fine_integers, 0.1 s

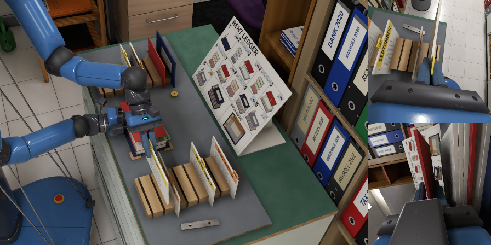R 491 40 90, 98 21 0, 0 0 -100, 22. L 522 -180 184, 22 -59 -78, -94 -35 0, 9. Base. Camera 552 -1041 1309, 5 66 -75, 100 -2 5
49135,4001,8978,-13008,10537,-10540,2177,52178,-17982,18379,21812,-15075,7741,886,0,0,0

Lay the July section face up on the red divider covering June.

49185,3860,8249,-13010,10540,-10539,2166,52109,-17032,22430,21436,-14554,7281,0,3,-3,2
